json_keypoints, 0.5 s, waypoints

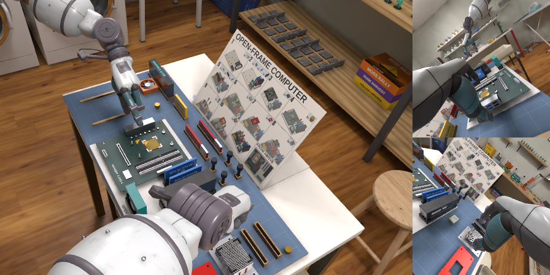R 750 -415 181, 0 -1 -100, 92 40 0, 48, tips 22 24 154, 30 92 155, 6 92 155. L 692 64 100, 5 -41 -91, -9 91 -41, 66, tips 22 1 153, 22 -116 155, 8 -54 93. Camera 501 -738 926, 33 58 -75, 91 -41 8
{"right": {"points": [749.3, -414.6, 300.6, 718.9, -428.9, 180.6, 781.0, -402.1, 180.7], "thumb": [21.7, 23.8, 153.8], "index": [30.0, 91.7, 154.9], "middle": [6.1, 91.8, 154.6]}, "left": {"points": [685.1, 113.1, 209.4, 687.9, 102.9, 82.5, 695.3, 25.2, 117.8], "thumb": [21.6, 1.2, 153.4], "index": [21.5, -115.6, 155.4], "middle": [8.4, -54.1, 92.8]}}

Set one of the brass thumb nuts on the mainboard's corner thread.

{"right": {"points": [749.3, -414.7, 300.3, 718.8, -429.0, 180.3, 781.0, -402.2, 180.4], "thumb": [21.8, 23.8, 153.8], "index": [30.0, 91.9, 154.9]}, "left": {"points": [705.9, 120.5, 211.2, 709.2, 105.9, 88.6, 712.2, 51.2, 109.1], "thumb": [21.5, -18.9, 153.4], "index": [21.5, -97.9, 154.7], "middle": [8.2, -53.9, 93.1]}}
